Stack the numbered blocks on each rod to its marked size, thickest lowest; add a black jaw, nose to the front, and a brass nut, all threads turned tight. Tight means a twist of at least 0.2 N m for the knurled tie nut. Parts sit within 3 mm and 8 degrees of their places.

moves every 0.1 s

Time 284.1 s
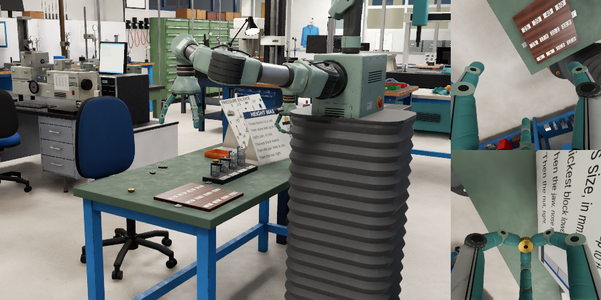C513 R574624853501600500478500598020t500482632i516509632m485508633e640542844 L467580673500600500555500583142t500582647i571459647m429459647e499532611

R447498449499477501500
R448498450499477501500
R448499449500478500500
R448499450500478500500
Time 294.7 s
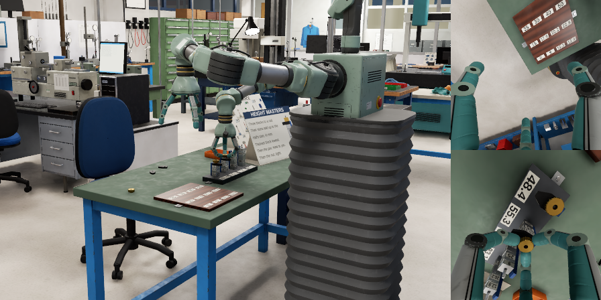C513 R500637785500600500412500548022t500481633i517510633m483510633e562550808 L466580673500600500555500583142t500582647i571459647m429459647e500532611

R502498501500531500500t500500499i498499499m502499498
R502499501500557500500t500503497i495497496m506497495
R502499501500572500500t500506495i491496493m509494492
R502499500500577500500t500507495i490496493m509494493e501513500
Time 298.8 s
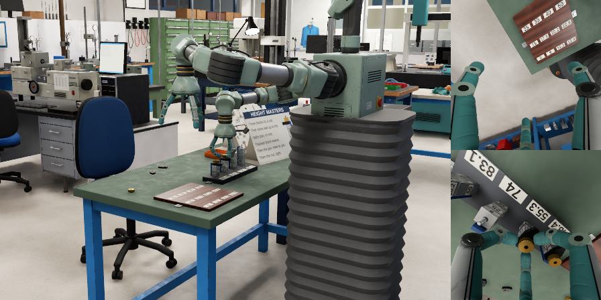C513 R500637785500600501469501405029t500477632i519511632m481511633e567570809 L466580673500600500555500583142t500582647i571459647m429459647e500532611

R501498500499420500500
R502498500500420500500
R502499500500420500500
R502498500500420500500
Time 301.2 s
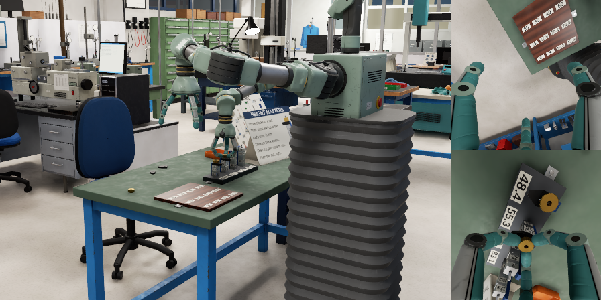C513 R500637785500600500421500562022t500481632i517509632m484510632e562550808 L466580673500600500555500583142t500582647i571459647m429459647e500532611

R501499501499576500500i490495493
R502498500500579500500t500507496i490495494m509494494
R502497500500581500500t500507497i490496495m508494495
R502498500500581500500
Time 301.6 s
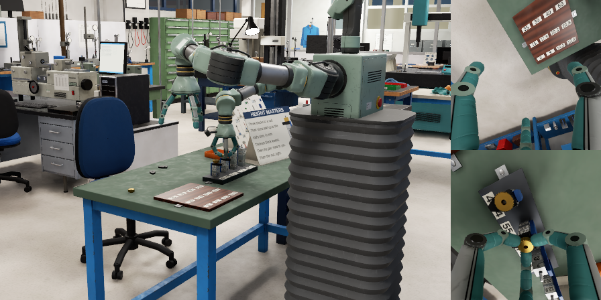C513 R500637785500600500506500600020t500482632i516508632m485509631e563554809 L466580673500600500555500583142t500582647i571459647m429459647e500532611

R501498500500581500500
R501498500500581500500
R502498500501581500500
R502498500501581500500
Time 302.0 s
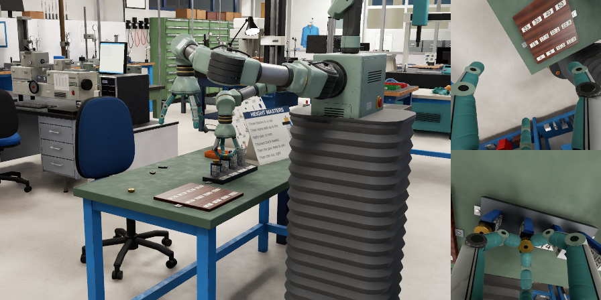C513 R500637785500600500581500558019t500482632i516508632m485509632e564556809 L467580673500600500555500583142t500582647i571459647m429459647e500532611

R502498501500581500500
R502498501500581500500t500506497i491497495m507494496
R502498501500581500500e503516499
R502498500500581500500i492497495
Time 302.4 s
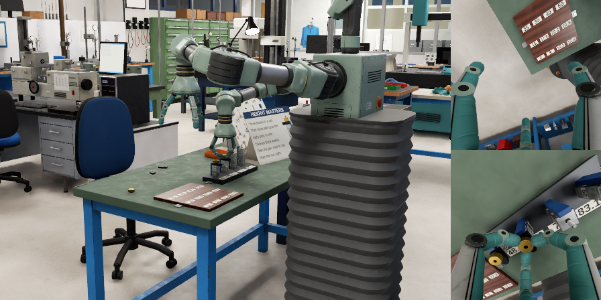C513 R500637785500600500596500473020t500482632i515509632m484509632e565560810 L466580673500600500555500583142t500582647i571459647m429459647e500532611

R502499500500581500500t500505497
R502499500500581500500m507494495
R502499500500581500500i493497496
R502499500500581500500
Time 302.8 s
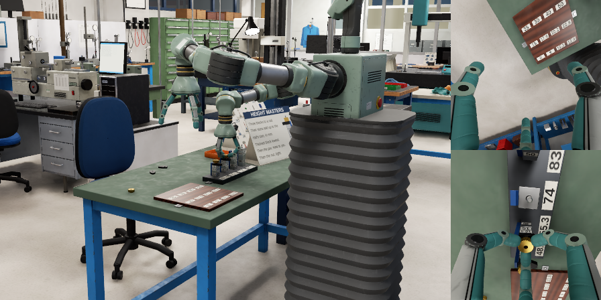C513 R500637785500600500540500408020t500482632i516509632m484509632e566565810 L466580673500600500555500583142t500582647i571459647m429459647e500532611

R502498500500581500500m507495496
R502498500500581500500
R501499500500581500500
R501499500500581500500
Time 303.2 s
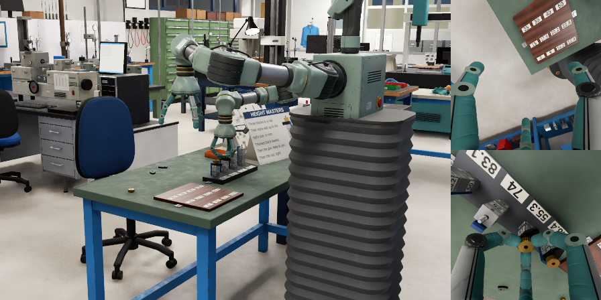C513 R500638785500600500453500412020t500482632i516509632m485509632e567569809 L466580673500600500555500583142t500582647i571459647m429459647e500532611

R501499500500581500500
R502499500500581500500
R502499500500577500500t500503498i495498497m504496497e501519491
R502498500500557500500t500501499i498499499m502499499
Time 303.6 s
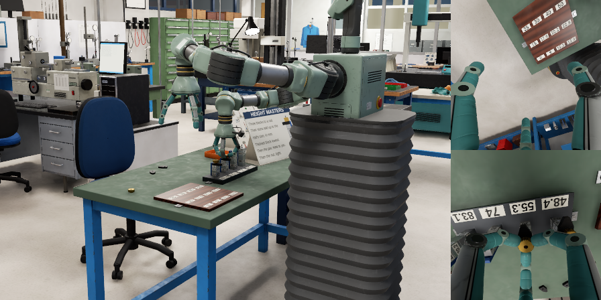C513 R500638785500600500402500478020t500482632i516509632m485509632e568574808 L466580673500600500555500583142t500582647i571459647m429459647e499532611

R502499501500533500500t500499500i501500500m499500500
Rt500498500i502501500m498501500
Rt500497500i502502500m497501500
Rt500497500i502502500
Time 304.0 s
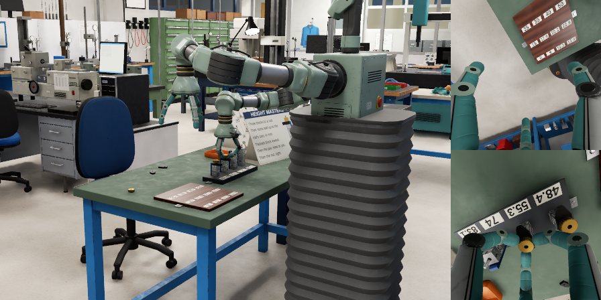C513 R500638785500600500400500498025t500479632i518510632m482510632e568577807 L467580673500600500555500583142t500582647i571459647m429459647e499532611

Rm498501500
hold
Rm499501500
R501498500500488500500i500501500
R501498500500466500500t500499500
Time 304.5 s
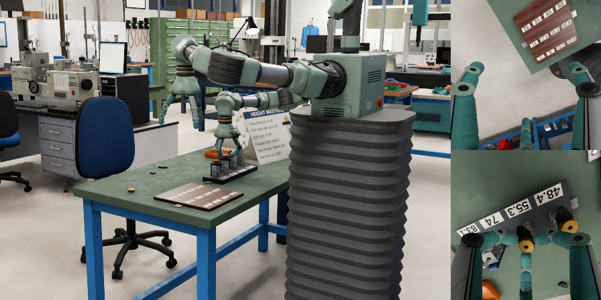C513 R500638785500600500400500492029t500478632i520511633m481511633e568577807 L466580673500600500555500583142t500582647i571459647m429459647e499532611

R501497500500445500500
R502498500500432500500
R502498500500427500500
R502498500500425500500
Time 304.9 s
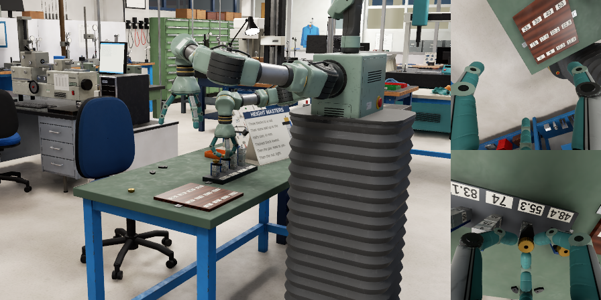C513 R500638785500600500424501435030t500477632i519512633m481512633e567572808 L466580673500600500555500583142t500582647i571459647m429459647e500532611

R502498500500425500500
R502498500500425500500
R502499500499425500500
R501498500499425500500
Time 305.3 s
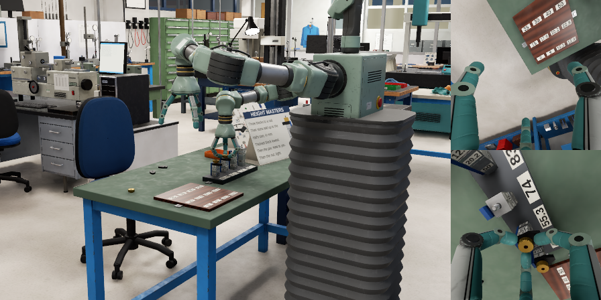C513 R500637785500600500507500400030t500477632i519512633m481512633e566567809 L466580673500600500555500583142t500582647i571459647m429459647e500532611

R501499500500424500500
R501498500500424500500
R502499500500424500500
R502498501500425500500
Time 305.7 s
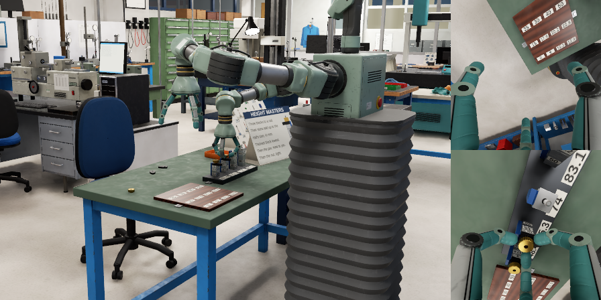C513 R500637785500600500579500438030t500477632i519512633m481512633e565562809 L466580673500600500555500583142t500582647i571459647m429459647e500532611

R502498501500425500500e497492498
R502498500500425500500
R502499500499424500500
R502499500499424500500
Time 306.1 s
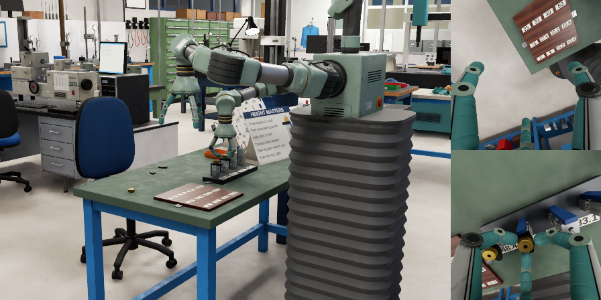C513 R501638785500600500599500516030t500477632i519512633m481512633e564559809 L466580673500600500555500583142t500582647i571459647m429459647e500532611

R501498501500425500500
R501498500500425501500
R501498500500425501500
R502498500500424500500
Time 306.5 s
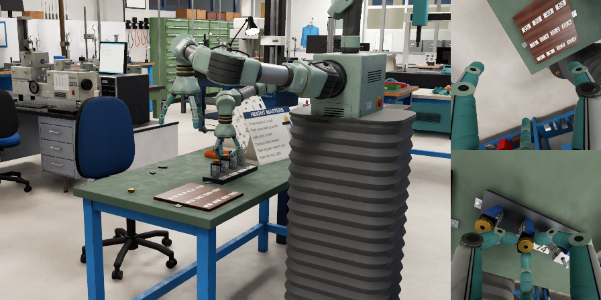C513 R500637785500600500554500584030t500477632i519512633m481512633e563555809 L466580673500600500555500583142t500582647i571459647m429459647e500532611

R502499500500424500500
R502499500500424500500
R502498500500425500500
R502498500500425500500
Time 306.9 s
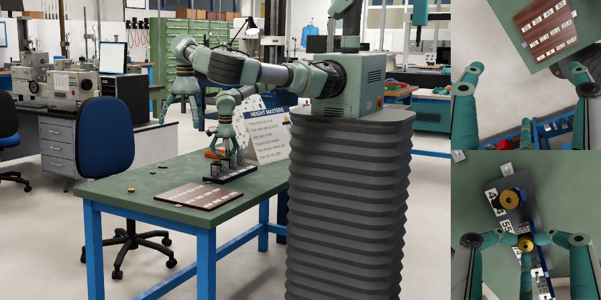C513 R500637785500600500474500597030t500477632i519512633m481512633e563552808 L466580673500600500555500583142t500582647i571459647m429459647e499532611

R502499500500425500500
R501499500500424500500
R501499501500437500500t500505500i496497500m504497500
hold
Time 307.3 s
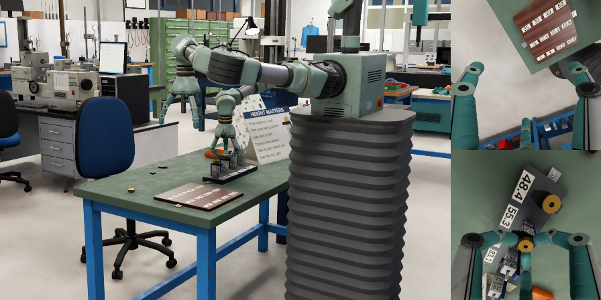C513 R500637785500600500414500551025t500479632i518510633m482510633e562550808 L466580673500600500555500583142t500582647i571459647m429459647e499532611

R502498500500495500500i496497500m504497500
R502498500500531500500t500499500i499500499m501499499
R502499500500558500500t500502498i496498496m504498496e501511500
R502499500500573500500t500506496i492496494m508495494
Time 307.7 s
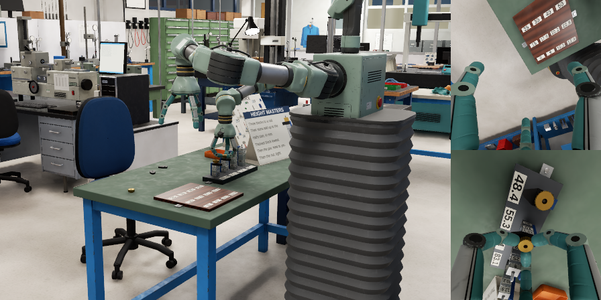C513 R500637785500600500434500575021t500481632i516509632m484509632e562551808 L466580673500600500555500583142t500582647i571459647m429459647e500532611

R502499500500579500500t500507496i490495494m509494494
R502498500500580500500i491495495
R502498500500581500500
R502498500500581501500
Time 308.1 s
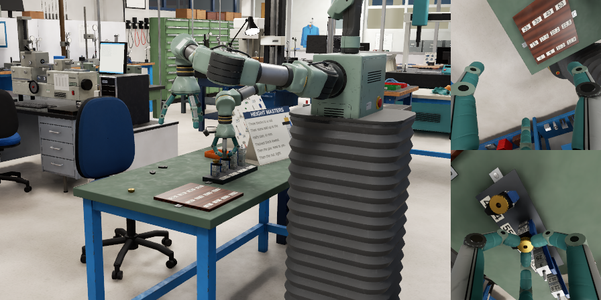C513 R500638785500600500516500599019t500482631i515508631m485509631e563554809 L466580673500600500555500583142t500582647i571459647m429459647e500532611

R502498500500581501500i492496495
R502498500500581501500
R502498500500581500500
R501498500500581500500
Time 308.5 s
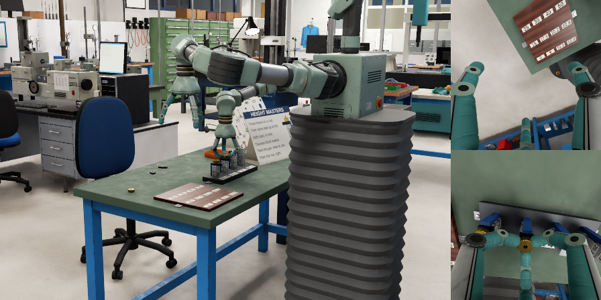C513 R500638785500600500581500559019t500482631i515508631m485509631e564557809 L466580673500600500555500583142t500582647i571459647m429459647e500532611

R501498500500581500500
R501498500500581500500
R501498500500581500500
R501498500500581500500e501516497
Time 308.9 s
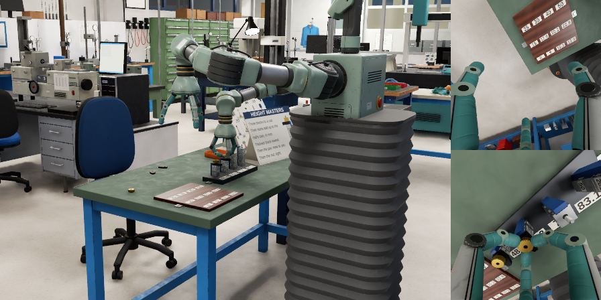C513 R500638785500600500593500463019t500482631i515509631m485509632e565560810 L467580673500600500555500583142t500582647i571459647m429459647e500532611

R501498501500581500500
R501498501500581500500
R502499501500581500500
R502499501501581500500
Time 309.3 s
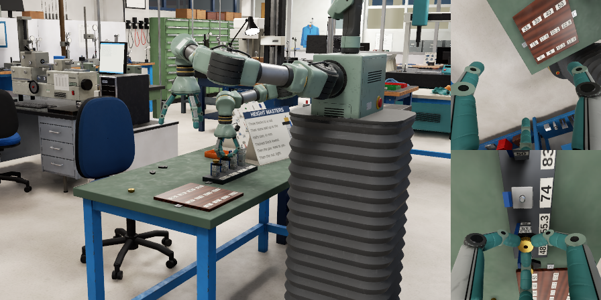C513 R500638785500600500530500405019t500482631i515509631m485509632e566565809 L466580673500600500555500583142t500582647i571459647m429459647e500532611

R502499501500581500500
R502498501500581500500
R502498501500581500500
R502499501500581500500
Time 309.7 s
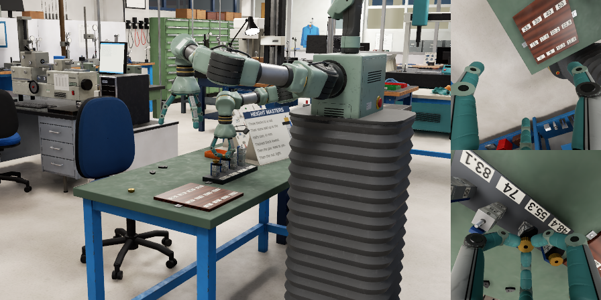C513 R500638785500600500454500411019t500482631i515509631m485509632e567569809 L466580673500600500555500583142t500582647i571459647m429459647e499532611

R502499501500581500500
R502499501500581500500
R502499500500568500500t500503498i496497497m504497497e500517491
R502498500500545500500t500501500i499500500m500500501
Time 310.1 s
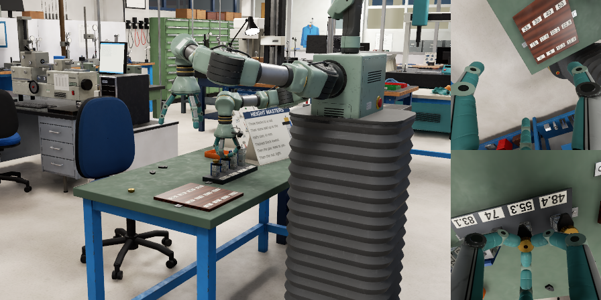C513 R500638785500600500401500485020t500482631i516509632m485509632e568575807 L466580673500600500555500583142t500582647i571459647m429459647e499532611

Rt500498500i501501500m499501500
Rt500497500i502502500m497501500
Rt500497499m497501499
Rt500498500
Ri501501500
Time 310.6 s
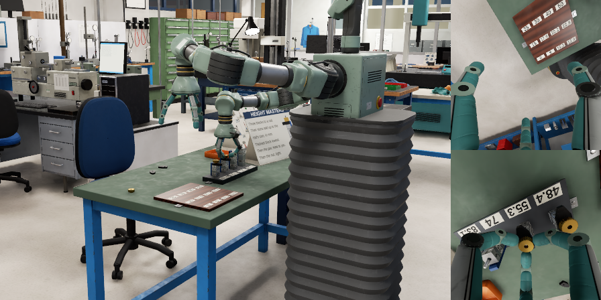C513 R500638785500600500400500497027t500478631i518511632m482511631e568576807 L466580673500600500555500583142t500582647i571459647m429459647e499532611

hold
R501499500500496500500t500499500i502501500m498501500
R501499500500477500500t500498501m498501501
R502499501500455500500i502501501
R502498501500437500500
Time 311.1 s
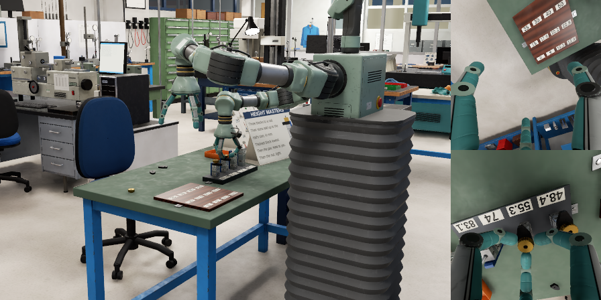C513 R500638785500600500403500477031t500477632i520512632m480512632e568575807 L466580673500600500555500583142t500582647i571459647m429459647e499532611

R502498501500429500500
R502498500500426500500
R501498500500425500500
R502499500500424500500
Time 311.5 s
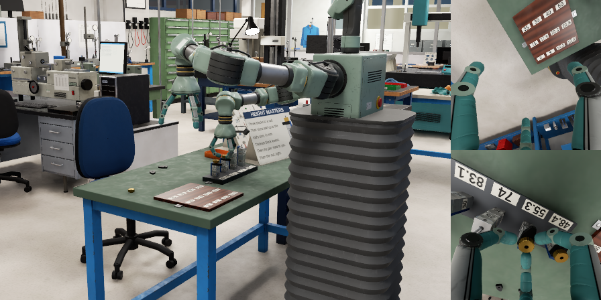C513 R500638785500600500448500415031t500476632i521512633m480512632e567570809 L466580673500600500555500583142t500582647i571459647m429459647e500532611

R501499500500424500500
R502499500500424500500
R502498500499425500500
R502498500500425500500
